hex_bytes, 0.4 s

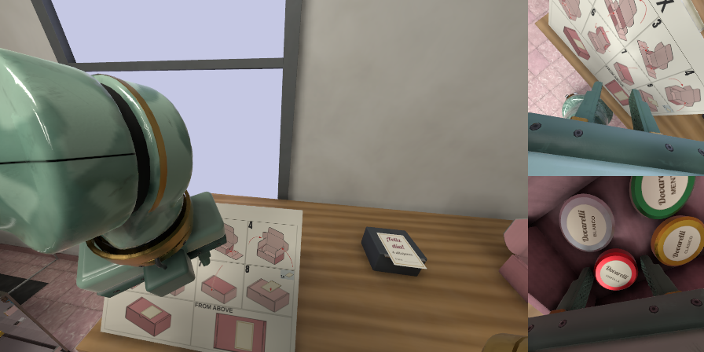R 722 464 224, 0 100 -1, 83 -1 -56, 69. L -109 221 165, -11 92 38, 87 -10 48, 40. Base. Camera 483, 0 44 90, 100 0 0

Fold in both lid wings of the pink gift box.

7EC808722800800800600800800800800800800A3C800800800
